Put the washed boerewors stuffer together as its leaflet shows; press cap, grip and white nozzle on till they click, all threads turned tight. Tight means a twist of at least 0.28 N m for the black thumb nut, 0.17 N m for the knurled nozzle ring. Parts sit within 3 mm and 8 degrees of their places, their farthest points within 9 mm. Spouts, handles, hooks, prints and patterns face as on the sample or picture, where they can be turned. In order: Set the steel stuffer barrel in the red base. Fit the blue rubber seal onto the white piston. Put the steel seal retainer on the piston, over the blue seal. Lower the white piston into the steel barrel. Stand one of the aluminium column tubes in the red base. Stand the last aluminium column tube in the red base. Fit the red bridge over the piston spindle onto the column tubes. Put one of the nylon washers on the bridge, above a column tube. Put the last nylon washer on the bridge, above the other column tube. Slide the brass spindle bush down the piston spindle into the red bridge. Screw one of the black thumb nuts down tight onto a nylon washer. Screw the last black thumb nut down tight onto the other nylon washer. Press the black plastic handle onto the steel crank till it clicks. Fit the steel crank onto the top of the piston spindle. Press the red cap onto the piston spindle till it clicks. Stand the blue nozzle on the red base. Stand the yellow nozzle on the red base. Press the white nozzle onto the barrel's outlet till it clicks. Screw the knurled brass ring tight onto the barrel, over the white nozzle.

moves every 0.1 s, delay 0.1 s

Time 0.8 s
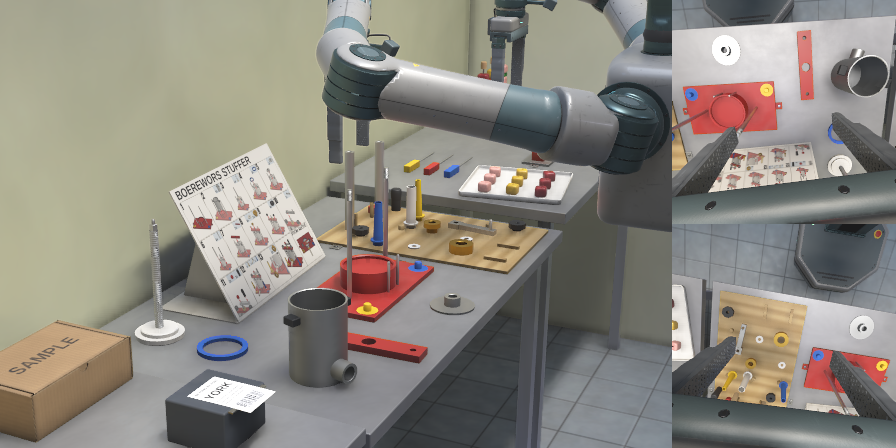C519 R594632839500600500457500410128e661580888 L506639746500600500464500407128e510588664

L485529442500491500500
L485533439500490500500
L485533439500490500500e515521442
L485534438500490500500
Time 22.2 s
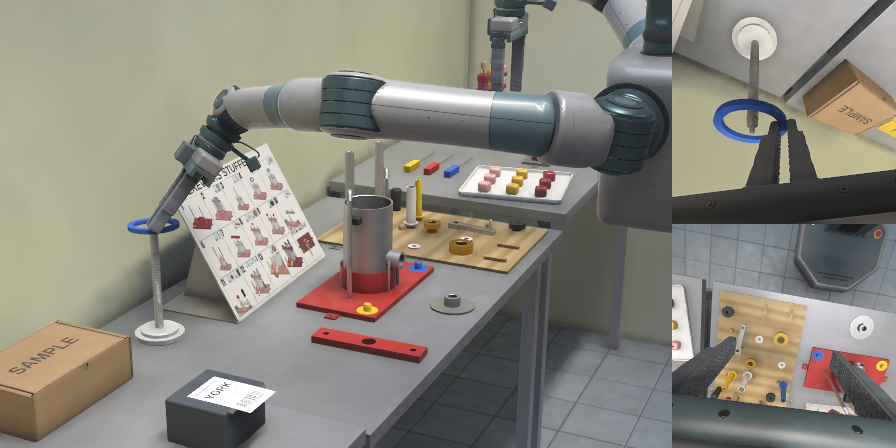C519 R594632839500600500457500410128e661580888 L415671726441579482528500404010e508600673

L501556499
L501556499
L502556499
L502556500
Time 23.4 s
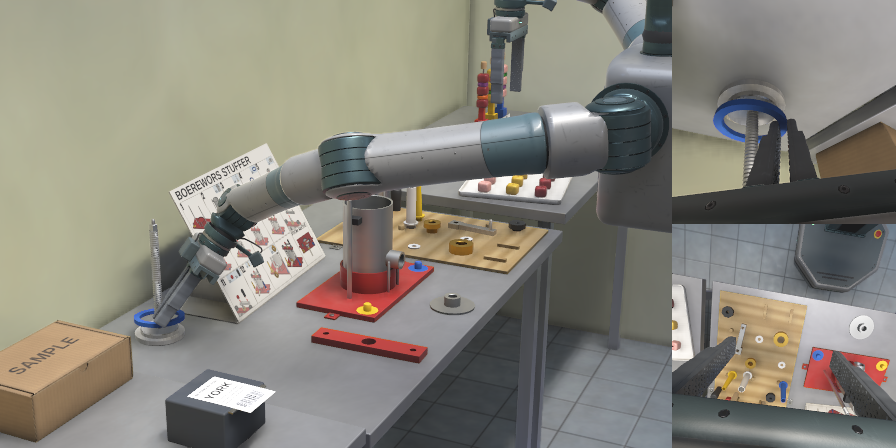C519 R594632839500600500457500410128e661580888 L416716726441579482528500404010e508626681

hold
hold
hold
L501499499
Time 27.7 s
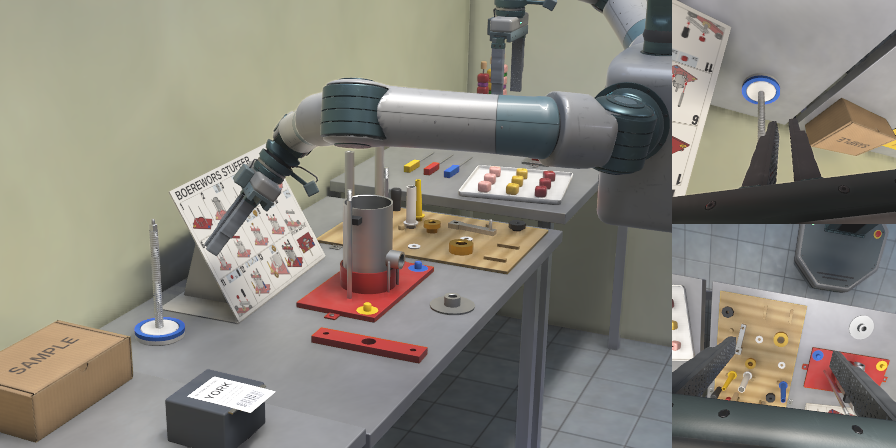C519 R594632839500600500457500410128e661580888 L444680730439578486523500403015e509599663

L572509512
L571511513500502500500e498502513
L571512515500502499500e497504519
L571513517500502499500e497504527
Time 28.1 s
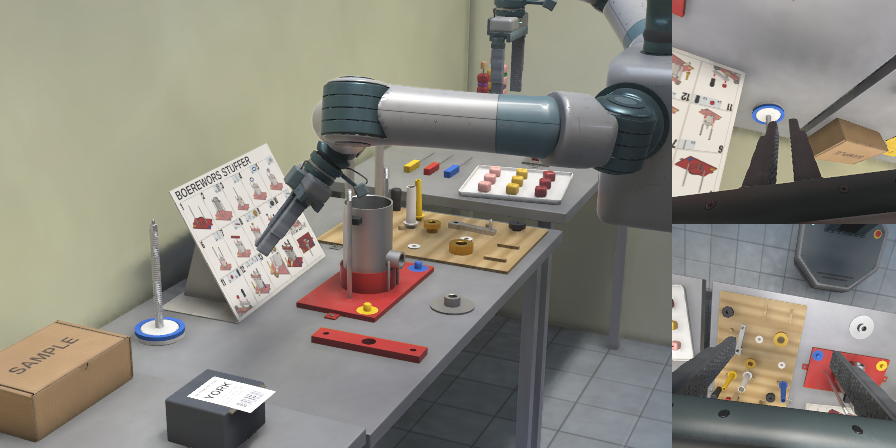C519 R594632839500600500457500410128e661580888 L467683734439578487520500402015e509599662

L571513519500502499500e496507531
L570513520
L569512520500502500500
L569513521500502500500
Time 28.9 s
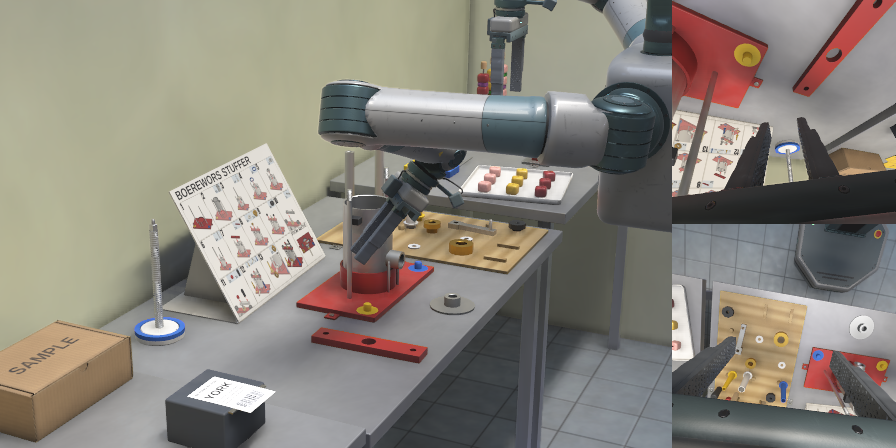C519 R594632839500600500457500410128e661580888 L513691748439578491515500401051e507605688

L565513527500502500500e521497580
L564513530500503500500e528493583
L563514531e534494583
L561515533500503499500e536504575
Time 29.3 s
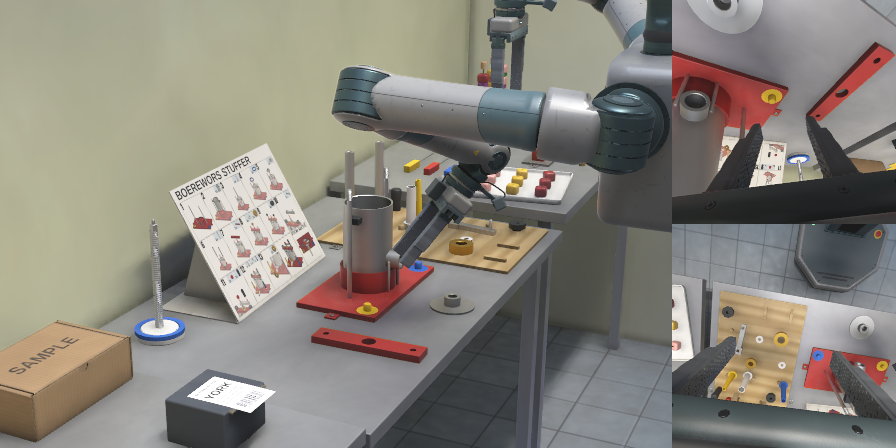C519 R594632839500600500457500410128e661580888 L534695758438578492512500401059e514605715

L557516532
L552520529500503499500
L541527522
L529533516
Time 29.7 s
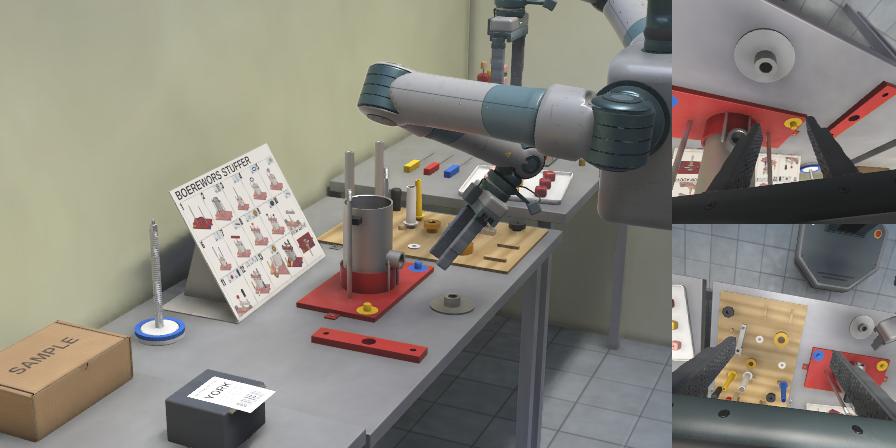C519 R594632839500600500457500410128e661579888 L553701768438578494509499400059e526608738

L516531509501502500500
L508526503
L503516500
hold
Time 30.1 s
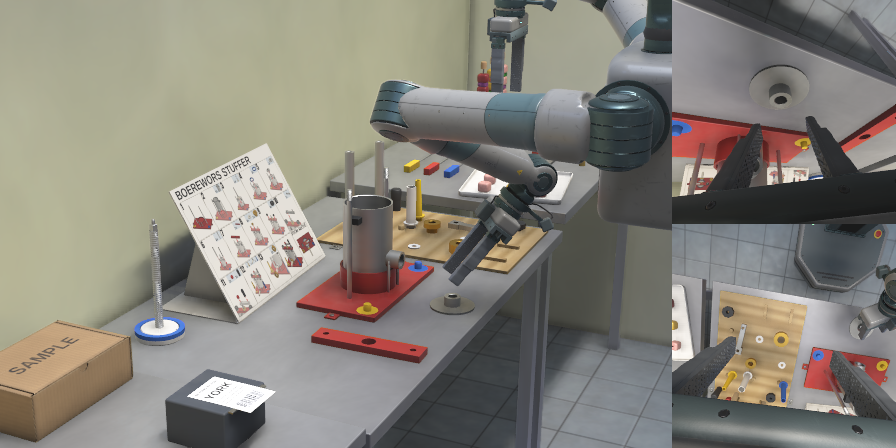C519 R594632839500600500457500410128e661579888 L558711772438578495508500400059e531618746

hold
hold
hold
L500506499
L500513499
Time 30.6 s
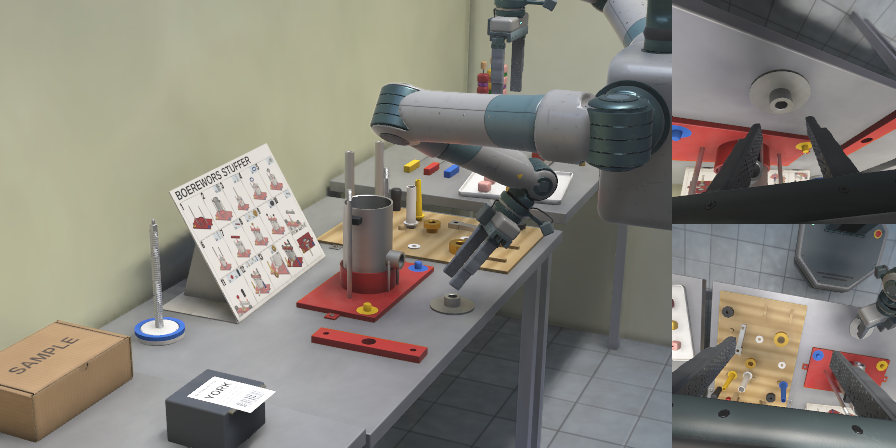C519 R594632839500600500457500410128e661579888 L559713772438579495507500400059e532619746

L500522499
L500527499
L500525499
L500519499
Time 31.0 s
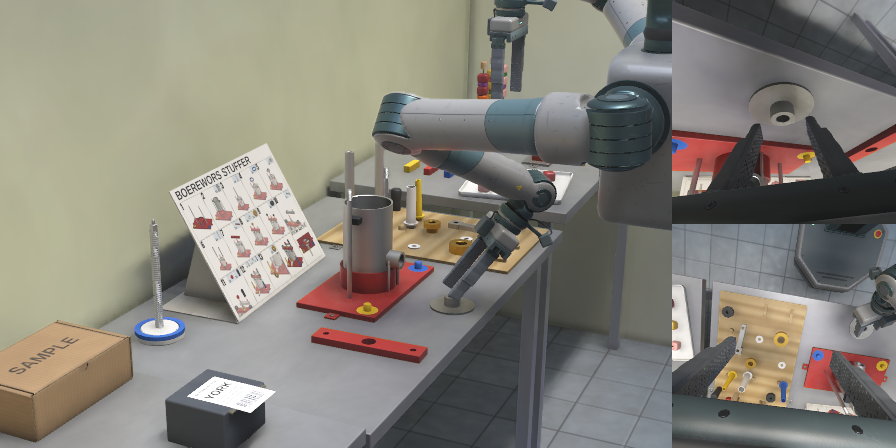C519 R594632839500600500457500410128e661579888 L558720772438579495507500400059e533624746

hold
L501504499
hold
L500500499500500500460
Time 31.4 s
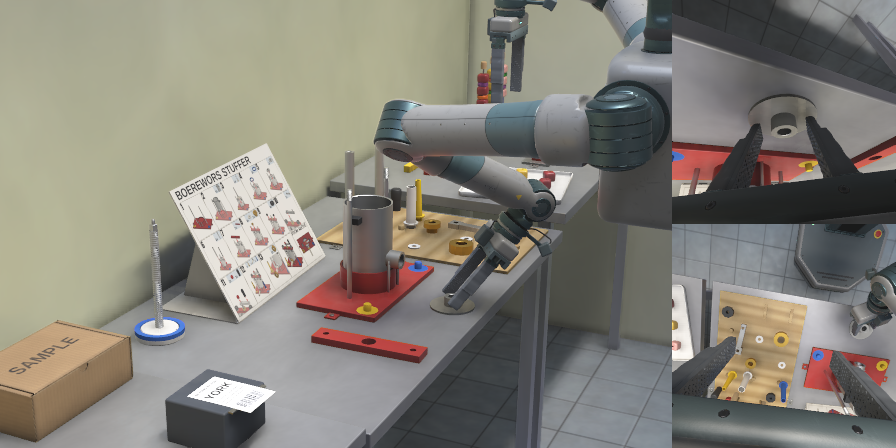C519 R594632839500600500457500410128e661579888 L558724772438579495507500400059e533627746

L500499499500500500460
L500499499500500500460
L500499499500500500490
L500499499500500500490
L500499498500500500490
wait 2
L501499499
hold
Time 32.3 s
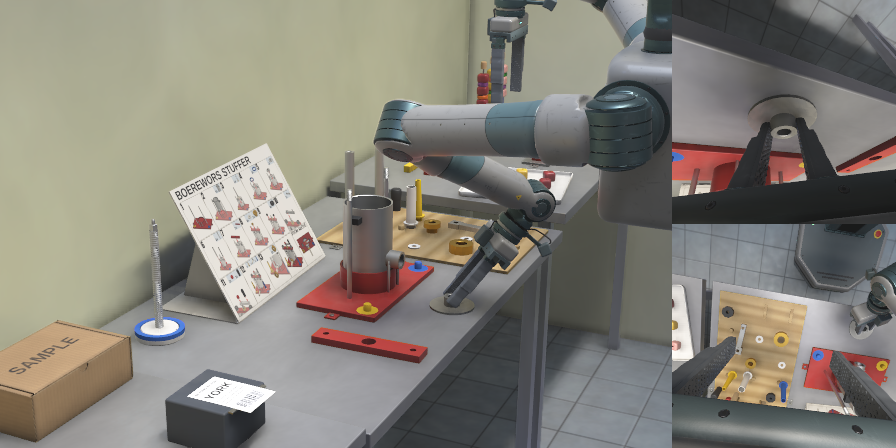C519 R594632839500600500457500410128e661579888 L558724772438579495507500400033e533627746

hold
L501493499
L500485499
L497469497
L492456495
L483448490
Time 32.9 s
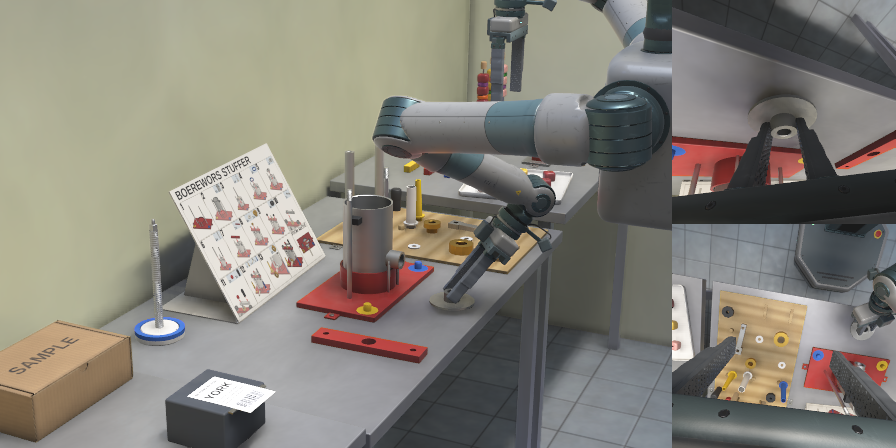C519 R594632839500600500457500410128e661579888 L558720772439579495507500400033e532624746

L472447485
L460452478
L451459474
L446465472
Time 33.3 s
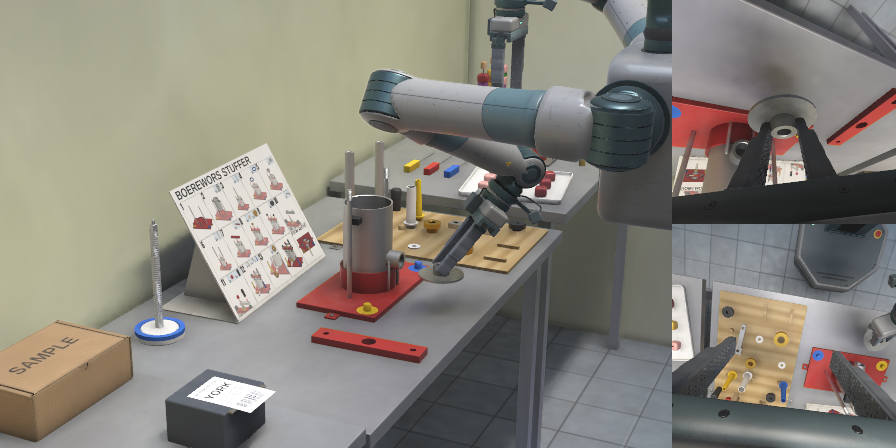C519 R594632839500600500457500410128e661579888 L550704768439579495507500400033e525610737

L443468472500501500500
L442470474
L441470475500501501500
L440471477
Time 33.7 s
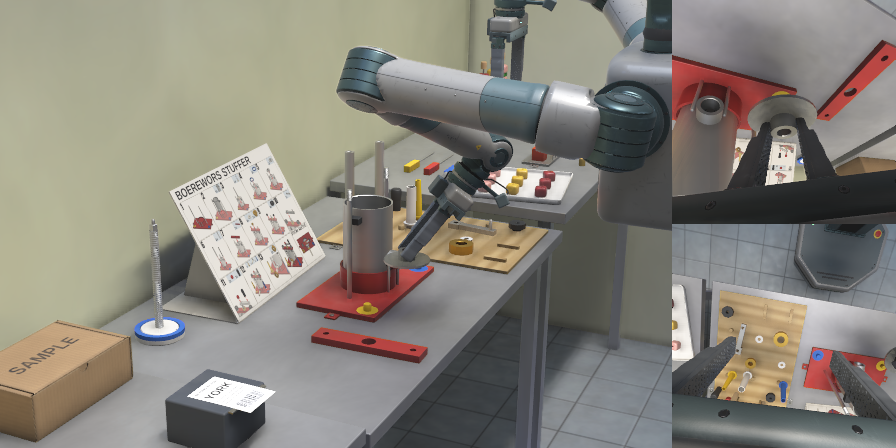C519 R594632839500600500457500410128e661579888 L531693759439579496506500400033e515596717

L438472479
L437473481
L437473482
L437473483
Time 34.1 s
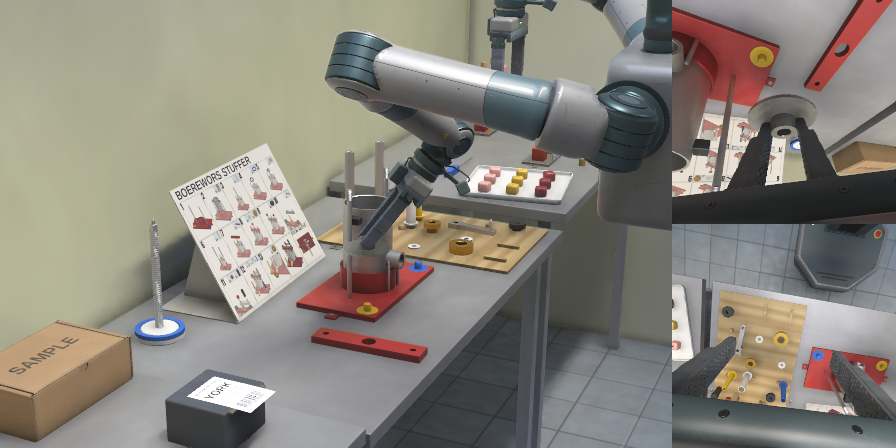C519 R594632839500600500457500410128e661579888 L511684752439579496506499400033e511587695

L436473483500501501500e502483450
L436474483e504485456
L436474484e504489461
L436474485e504491467
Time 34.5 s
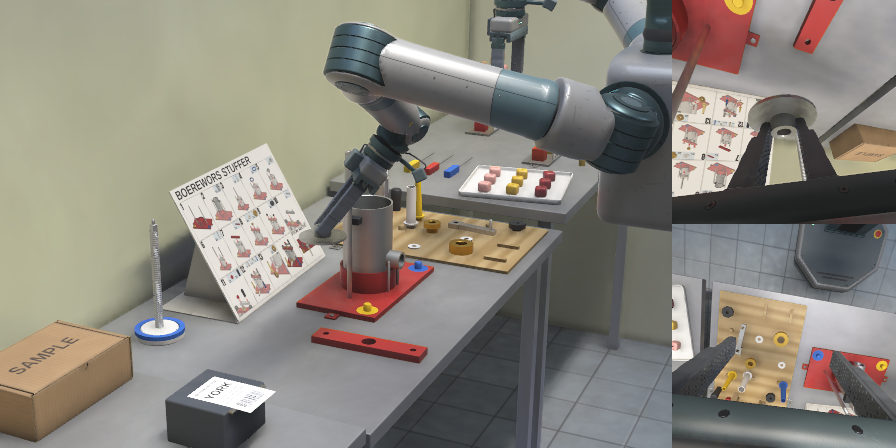C519 R594632839500600500457500410128e661580888 L489676747439579496505499400033e511581678

L436474486e503495473
L435474487e503496479
L435475488500501501500e502498485
L435476490e501500492
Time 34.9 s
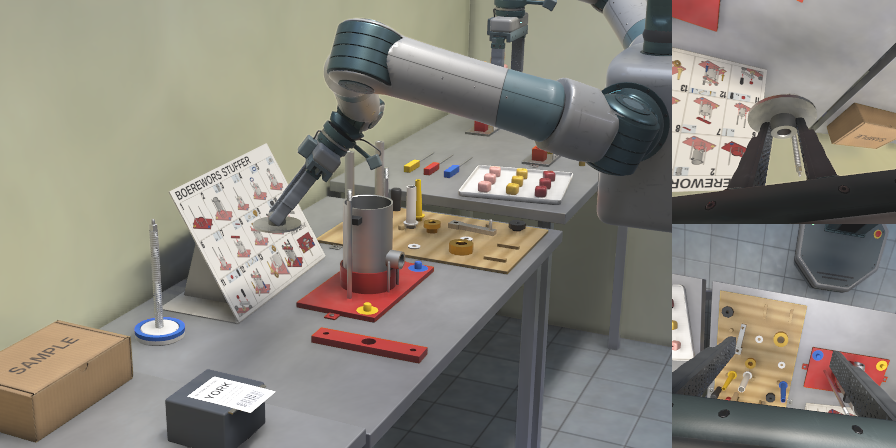C519 R594632839500600500457500410128e661580888 L468669743439579496505499400033e513578668

L434476491e499503499
L434477492e498505504
L434477493e497507509
L434477494e496508514
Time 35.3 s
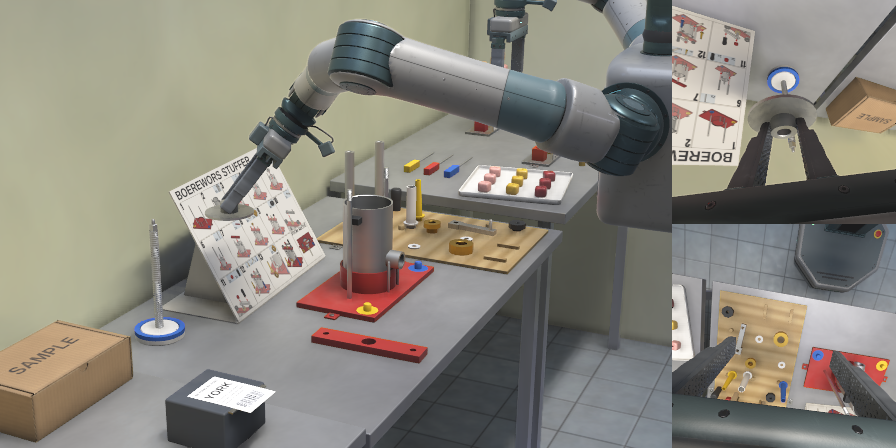C519 R594632839500600500457500410128e661580888 L445661740439579497504499400033e513578666

L436478494501501501500e495510518
L442483494
L450491495
L463505497
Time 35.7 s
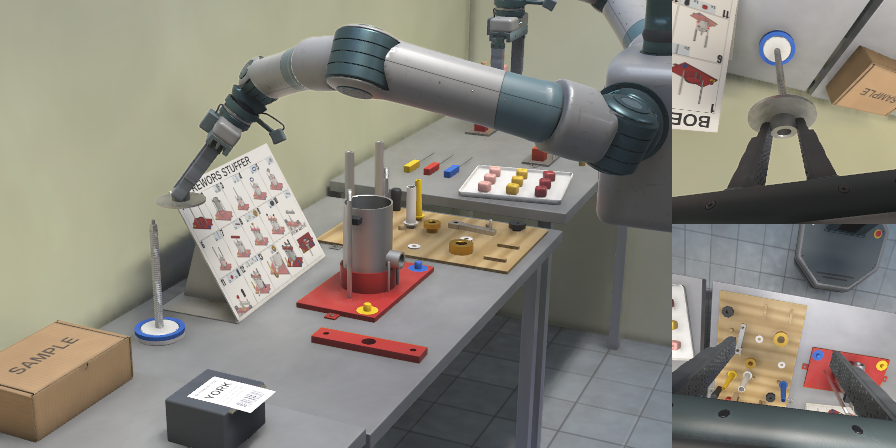C519 R594632839500600500457500410128e661580888 L424655738439579497504500400033e512581670

L475517498
L487522500
L495520500
L500513500
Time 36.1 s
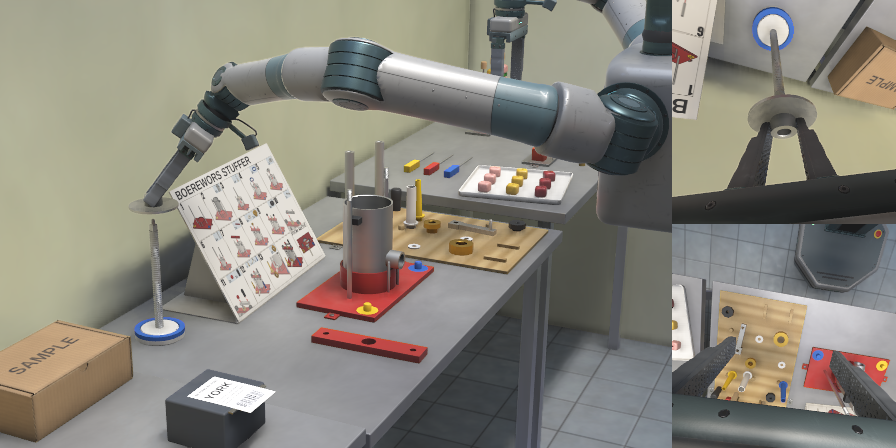C519 R594632839500600500457500410128e661580888 L413659737438579498503500400033e510587675

hold
hold
hold
hold
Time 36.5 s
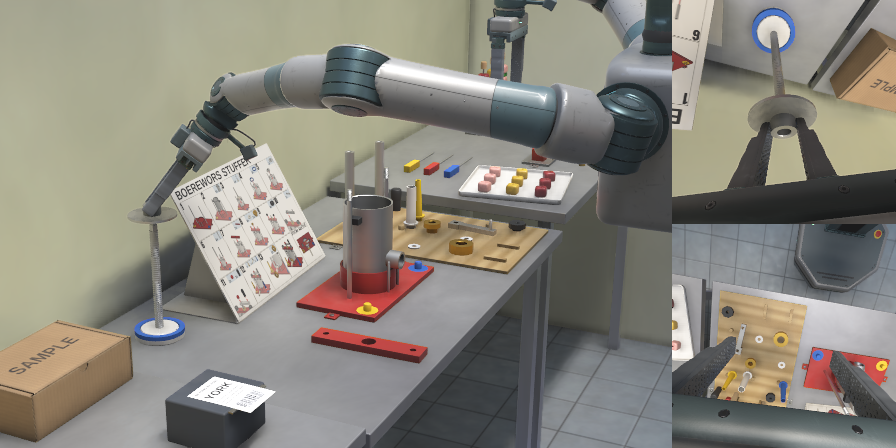C519 R594632839500600500457500410128e661580888 L412663737438579498503500400033e509589676

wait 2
L502499499
L502501499
L502502499
L501504499
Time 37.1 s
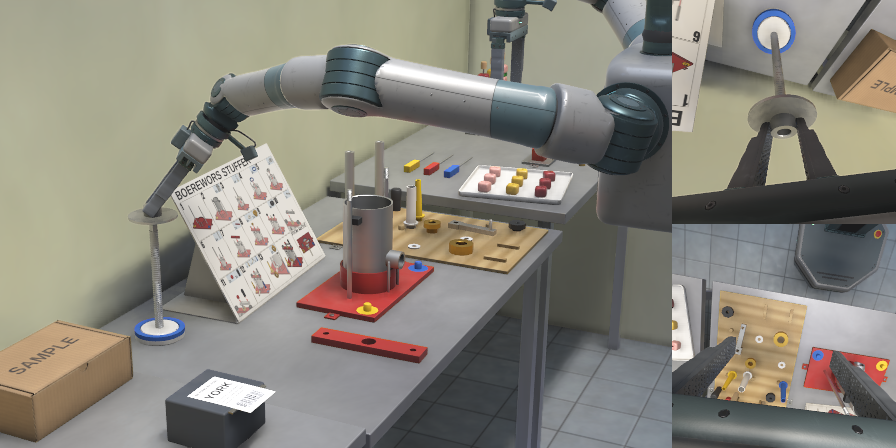C519 R594632839500600500457500410128e661580888 L413663737438579498503500400033e509589676

L501504499
L501505499
L502505499
L502505499
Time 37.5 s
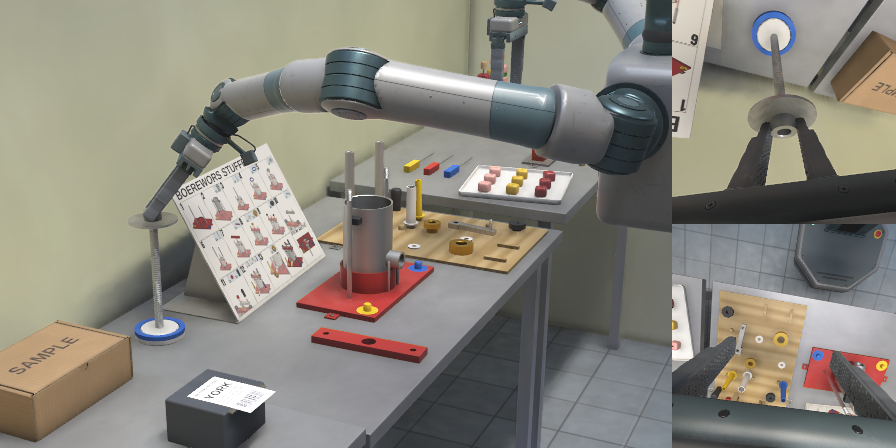C519 R594632839500600500457500410128e661580888 L413665737438579498503500400033e509590676

L502505499
L501505499
L501505499
L501505499
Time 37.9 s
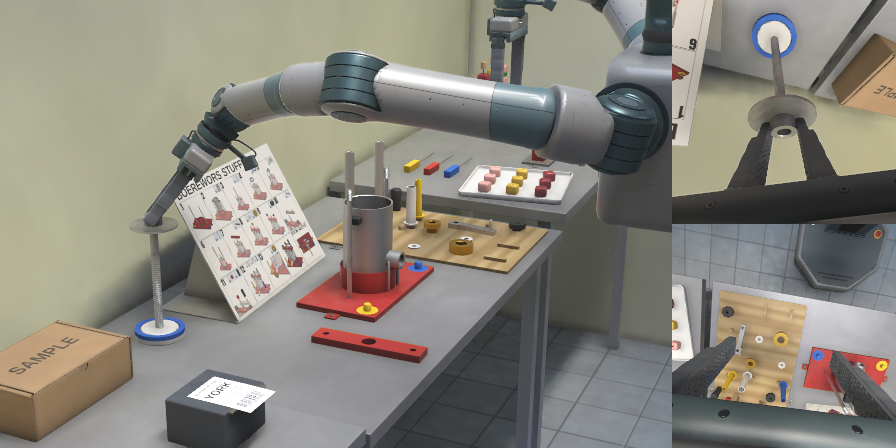C519 R594632839500600500457500410128e661580888 L413668737438579498503500400033e509592676

L502505499
L502505499
L502504499
L501504499
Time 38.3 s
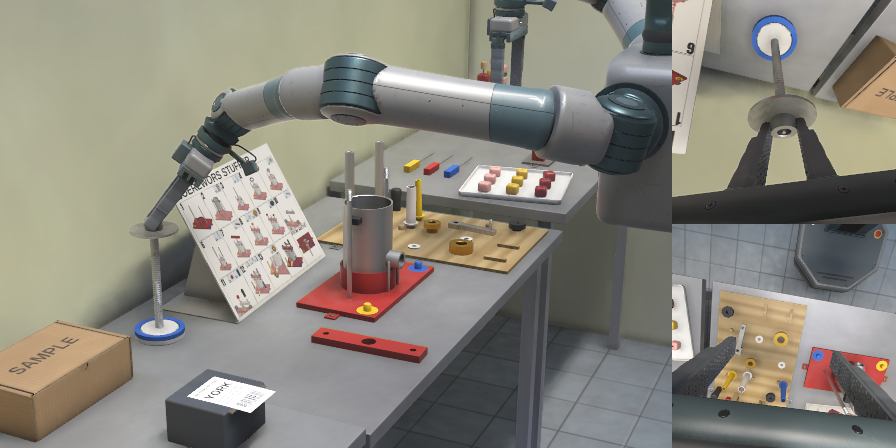C519 R594632839500600500457500410128e661580888 L413670737438579498503500400033e509593676

L501503499
L501502499
hold
hold
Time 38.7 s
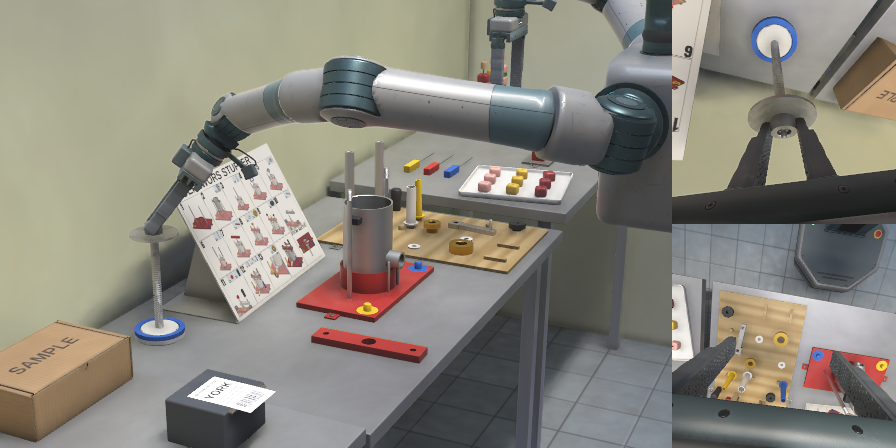C519 R594632839500600500457500410128e661580888 L413672737438579498503500400033e508594676

hold
L502504500
L502511500500501500500
L502520499
L501527499
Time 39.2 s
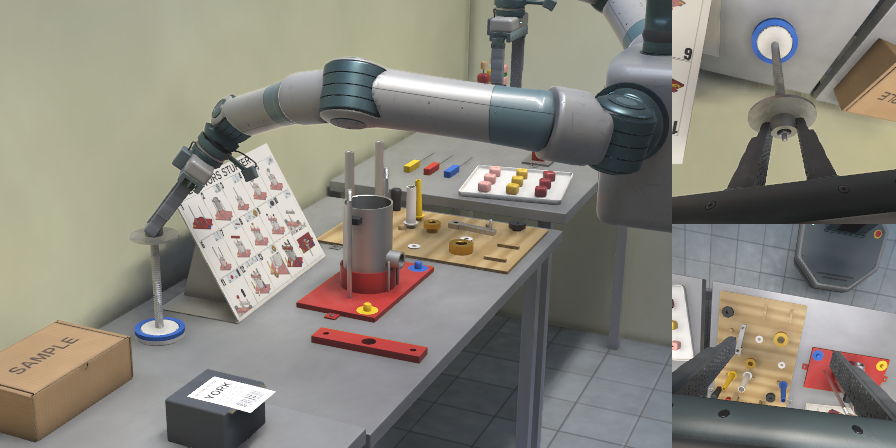C519 R594632839500600500457500410128e661580888 L413673737438579498503500400033e508595676

L501532499
L501533499
L502534499
L502533499
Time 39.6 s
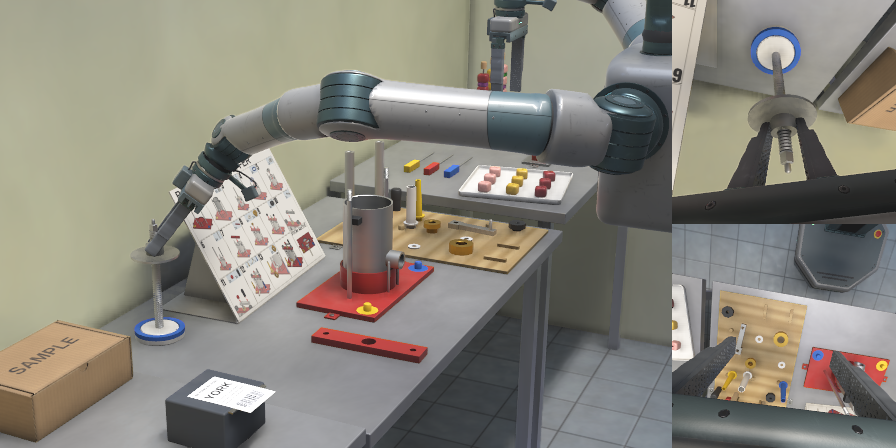C519 R594632839500600500457500410128e661580888 L413684737439579498503500400033e507601678

L502534499e498529507
L502534499e498530508
L502534499e499531510
L501534499
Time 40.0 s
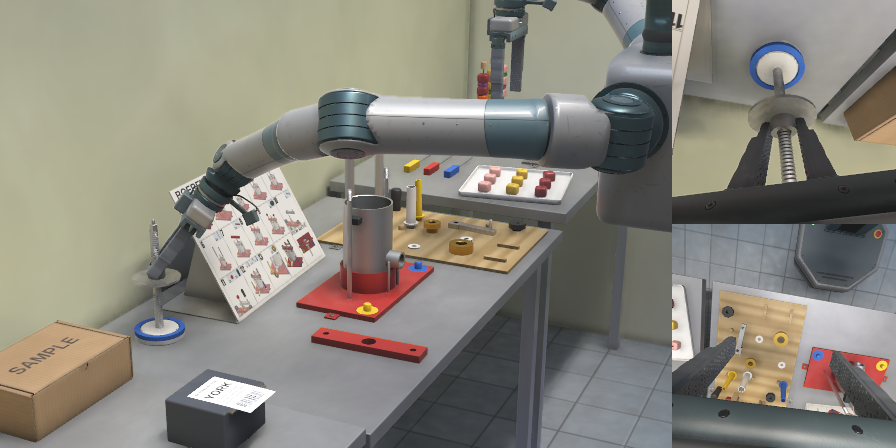C519 R594632839500600500457500410128e661580888 L413696737439579498503500400033e507609679

L502534499
L501533499
L502533499
L502532500
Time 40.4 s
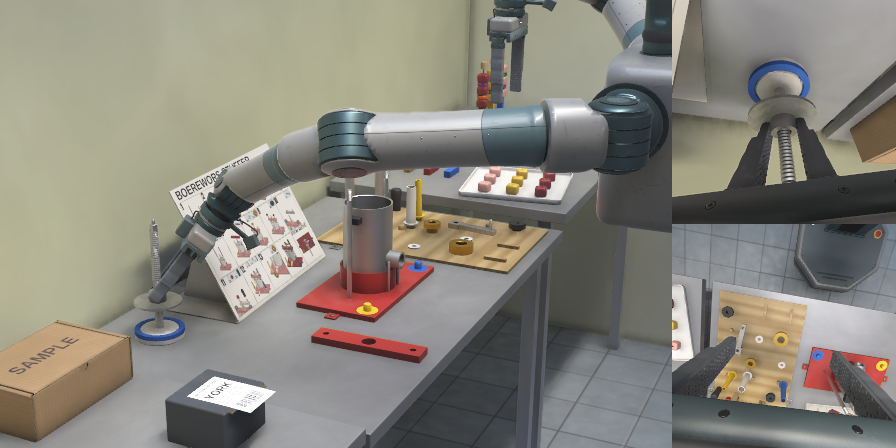C519 R594632839500600500457500410128e661580888 L413708737439579498503500400033e507617681

L502525499
L501517499
L501510499
L501506499
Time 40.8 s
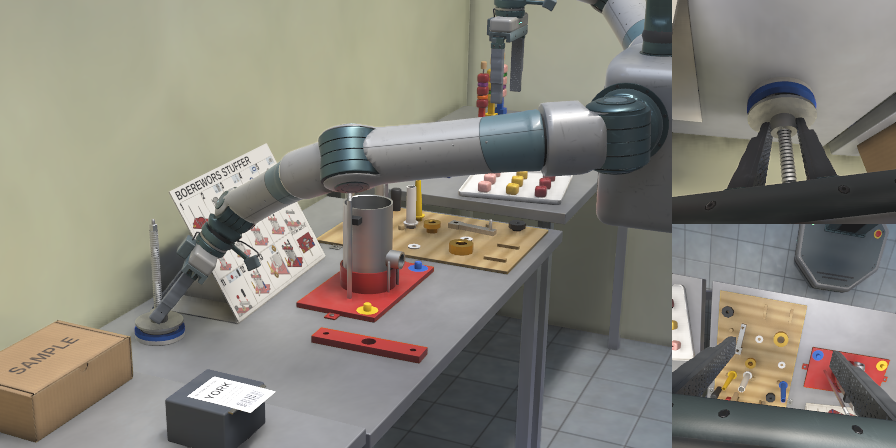C519 R594632839500600500457500410128e661580888 L413717737438579498503500400033e507624684

hold
hold
hold
hold
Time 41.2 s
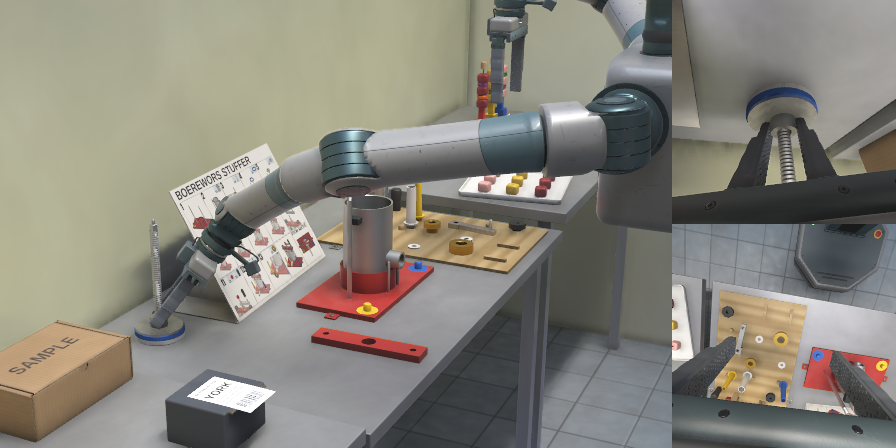C519 R594632839500600500457500410128e661580888 L412719737438579498503500400033e508625685

hold
hold
L503499499
hold
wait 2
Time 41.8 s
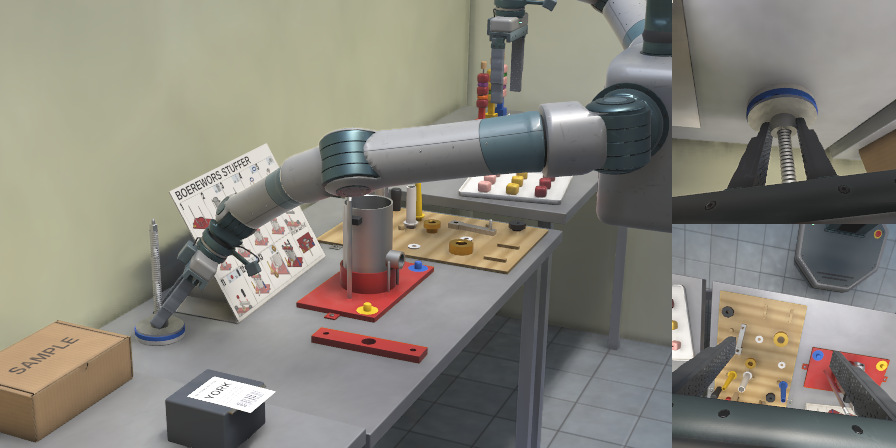C519 R594632839500600500457500410128e661580888 L413719737438579498502500400033e508625685

L502499499500500500513
hold
L501499499
hold
hold
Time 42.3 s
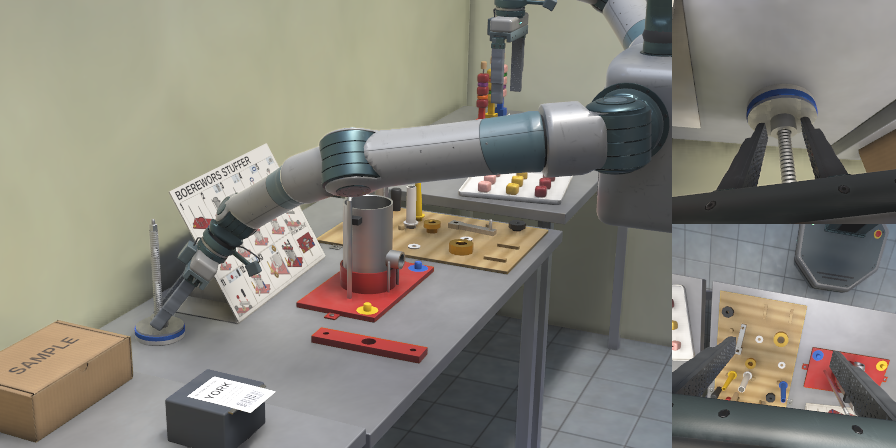C519 R594632839500600500457500410128e661580888 L413719737438579498503500400046e508625684

hold
L501493499
L501484499
L501468499
L501453499
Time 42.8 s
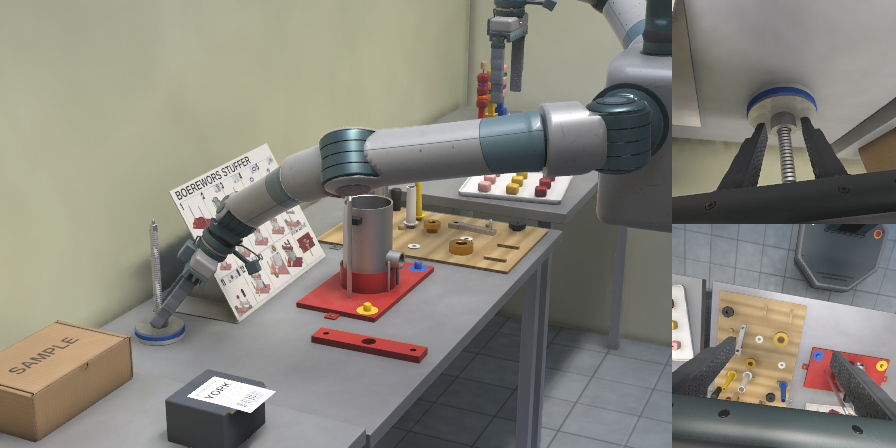C519 R594632839500600500457500410128e661580888 L413718737438579498502500400046e508624684

L501440499500499499500
L501433499500499498497
L501429500500499497500
L501428499500499496500
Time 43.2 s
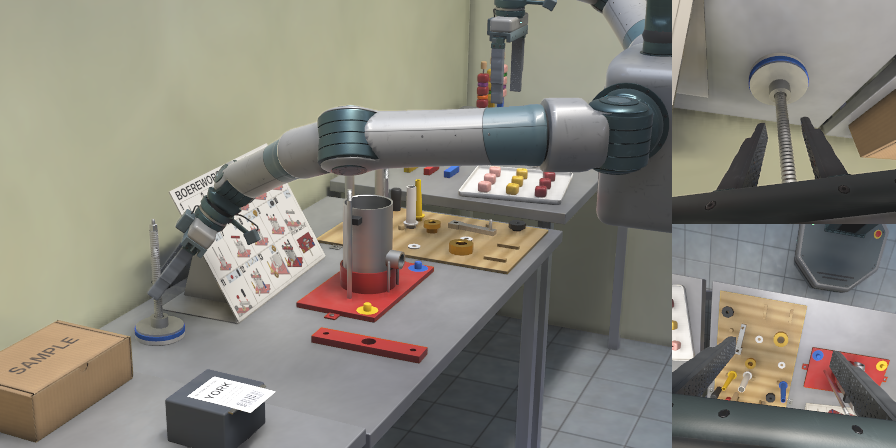C519 R594632839500600500457500410128e661580888 L413701737439579498503500400044e507613680

L501428499500498495500
L501429499501498494500
L501432499501498493500e504468509
L502438499501498493500
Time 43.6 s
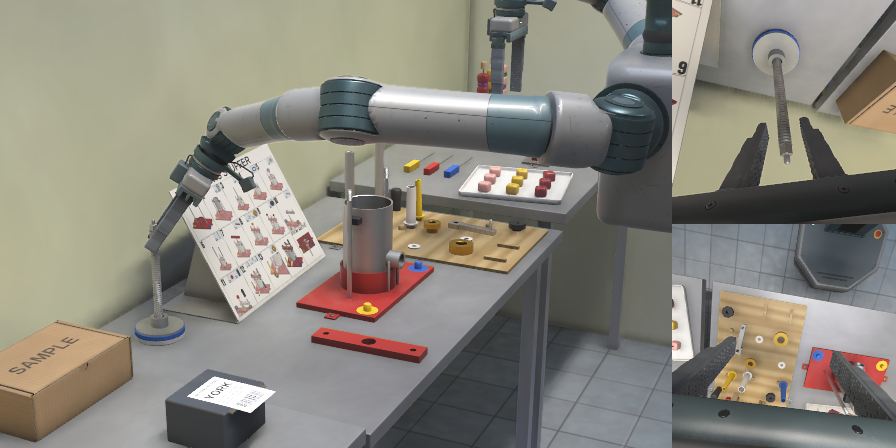C519 R594632839500600500457500410128e661580888 L413677737443582497505500400043e507600677

L501452499500498494500
L501468499500498495500
L501488499
L501501499
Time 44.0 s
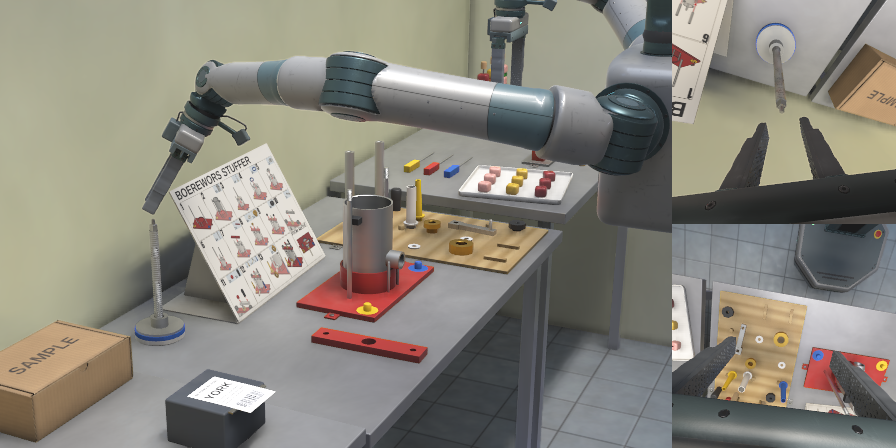C519 R594632839500600500457500410128e661580888 L413660737449586496507500400043e509592680

L501506499
L501504499
hold
hold
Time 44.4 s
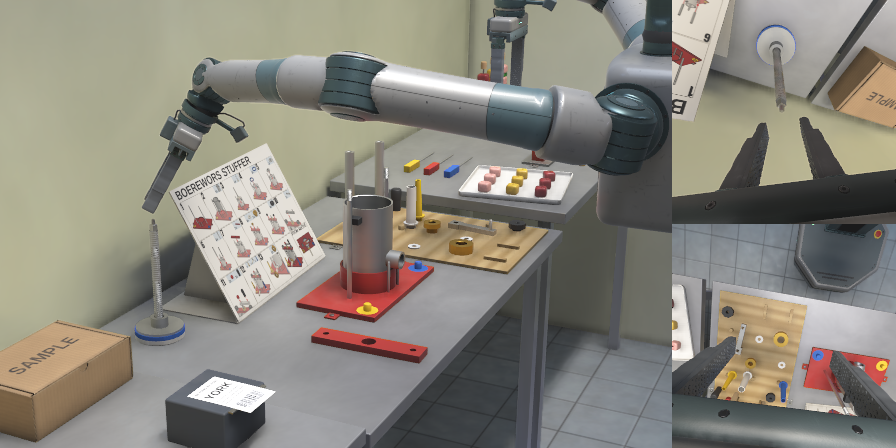C519 R594632839500600500457500410128e661580888 L413661737450587496508500400043e509593681

hold
L501504499
L501510499
L501519499
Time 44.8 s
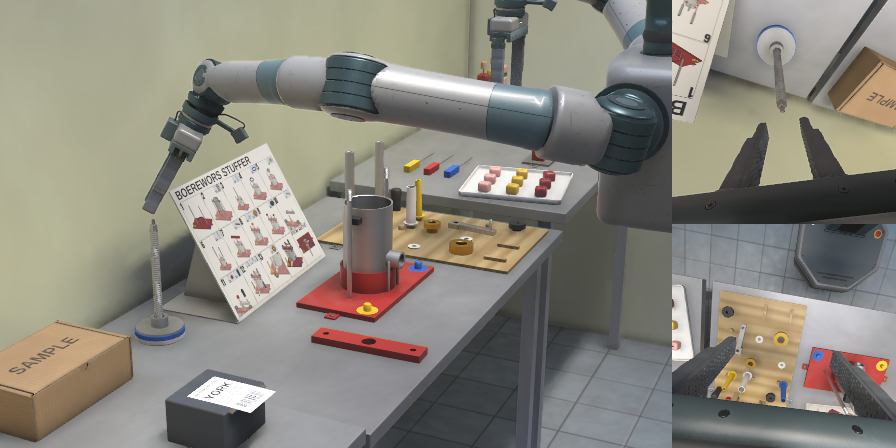C519 R594632839500600500457500410128e661580888 L413662737450587496508500400043e509593681

L502526499
L502532499
L501533499
L501531499
